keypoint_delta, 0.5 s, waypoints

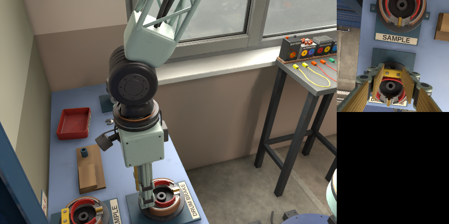R -67 601 448, 0 100 1, -29 0 96, 43. Camera 694, -1 62 79, 100 1 0

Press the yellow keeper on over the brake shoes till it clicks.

R500500500504500485496500515
